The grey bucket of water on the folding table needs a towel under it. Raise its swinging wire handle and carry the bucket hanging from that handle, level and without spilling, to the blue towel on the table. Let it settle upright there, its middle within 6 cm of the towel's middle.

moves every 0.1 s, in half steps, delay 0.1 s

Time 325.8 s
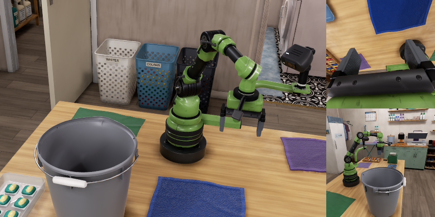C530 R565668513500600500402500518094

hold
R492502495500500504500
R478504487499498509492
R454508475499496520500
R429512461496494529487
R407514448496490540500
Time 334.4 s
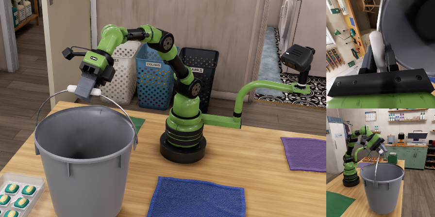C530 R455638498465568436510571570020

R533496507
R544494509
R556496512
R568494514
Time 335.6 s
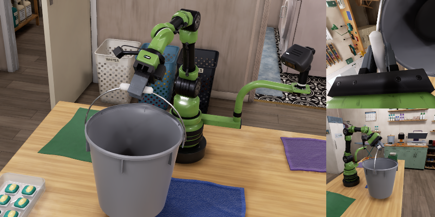C530 R491638505464568436511571570020

R627496524
R625494524
R618494523
R609494520
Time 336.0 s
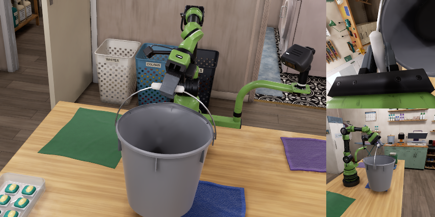C530 R512638508465568436511571570020

R597494518
R586496516
R572502513
R560512511
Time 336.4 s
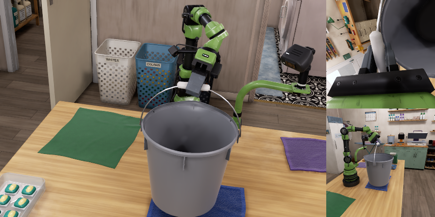C530 R529638512465568436510571570020

R546522508
R534530506
R521532505
R510530505
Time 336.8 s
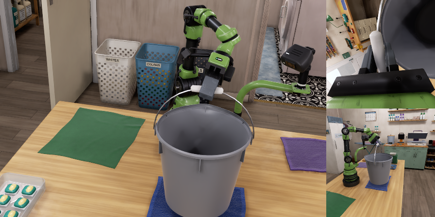C530 R538642513465568436510571570020

R503524503
R501516502
hold
hold
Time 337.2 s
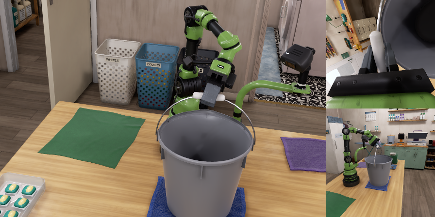C530 R539647513465568436510571570020

R500502500
hold
hold
R501494502
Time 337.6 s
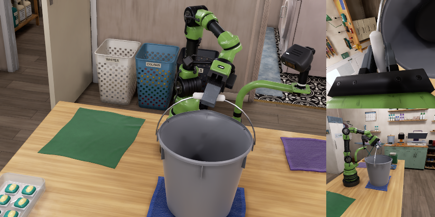C530 R539647513465568436510571570020

hold
hold
R500496500
R501494502
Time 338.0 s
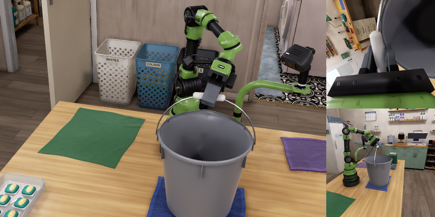C530 R539647513465568436510571570020

hold
hold
hold
R501496502500500500524
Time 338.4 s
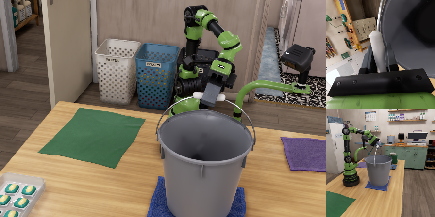C530 R539647514465568436510571570020

R499504498
R497506499
R497508499
hold
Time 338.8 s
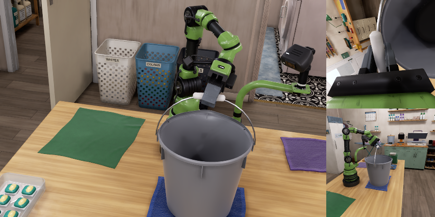C530 R539647513465568436510571570020

hold
R500502500500500500526
R502494506
R507484512500500500530
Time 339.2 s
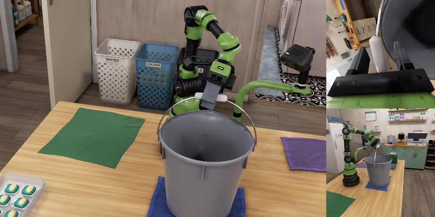C530 R539648513465568436510571570065

R515464528
R526440544
R532418554
R533406558
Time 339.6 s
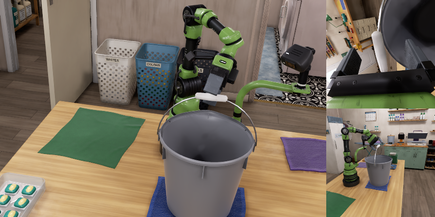C530 R541643517465568436510571570094

R528416549
R520436535
R511460522
hold
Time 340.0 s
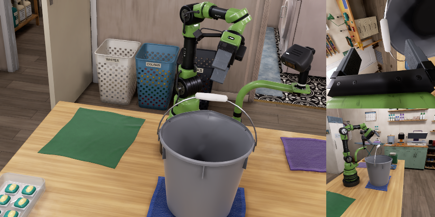C530 R546629525465568436510571570094

hold
hold
hold
hold
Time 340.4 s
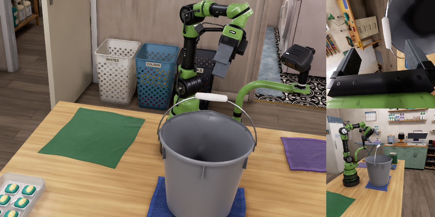C530 R546626527465568436510571570094

hold
hold
hold
hold
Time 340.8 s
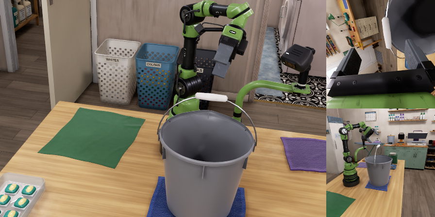C530 R546626527465568436510571570094

hold
hold
hold
hold
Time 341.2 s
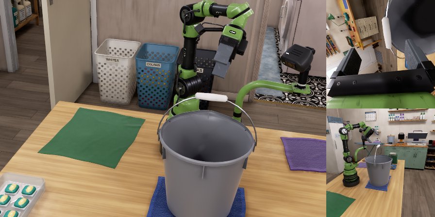C530 R546626527465568436510571570094

hold
hold
hold
hold
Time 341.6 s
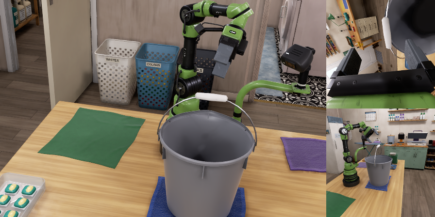C530 R546626527465568436510571570094

done
